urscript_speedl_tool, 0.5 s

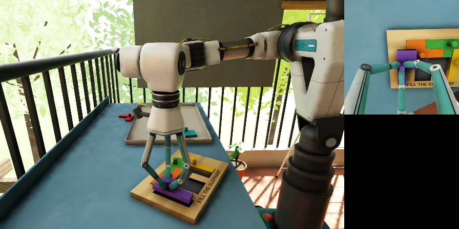R -13 333 439, 1 100 1, 88 -1 48, 9, tips 0 -10 199, 10 6 199, -10 6 199. Base. Camera 386, 0 33 94, 100 0 0

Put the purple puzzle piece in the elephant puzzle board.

speedl(in_tool([0.001, 0.001, 0.016, -0.01, -0.01, 0.00]), a=5)
rq_move(255)
set_thumb([0.000, 0.000, 0.000])
set_index([0.000, 0.000, 0.000])
set_middle([0.000, 0.000, 0.000])
set_base([0.000, 0.000, 0.000])
